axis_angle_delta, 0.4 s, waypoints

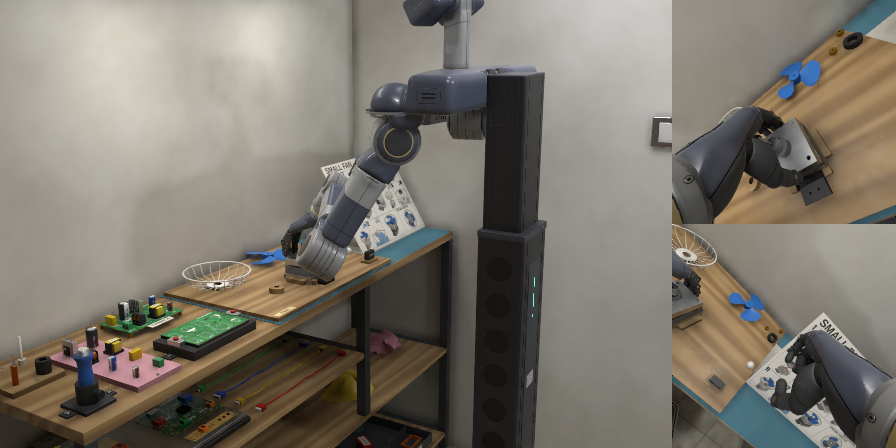R 406 -236 1041, 0 0 -100, 98 20 0, 16, tips 17 25 106, 17 69 108, 6 44 74, -10 40 66, -21 39 59. L 436 46 898, 1 -1 -100, -100 3 -1, 75, tips 16 -3 125, 21 -93 126, 4 -94 125, -12 -94 122, -28 -90 109. Base. Camera -680 1646 1476, 52 -82 -24, -84 -53 -2

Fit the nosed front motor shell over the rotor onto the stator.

right position: 0.0 0.0 0.0; thumb: 0.0 0.0 0.0; index: 0.1 0.1 0.0; middle: 0.0 0.0 0.0; ring: 0.0 0.0 0.0; little: 0.1 0.0 0.0
left position: 0.0 0.0 -0.5; rotation: 0.15 -0.86 0.50 0.1; gripper: 6.0; thumb: 0.2 -4.3 -0.7; index: -0.1 2.4 0.0; middle: 0.0 1.4 -0.1; ring: 0.0 0.8 0.1; little: 0.0 -0.2 0.0
base: 0.0 0.0 0.0
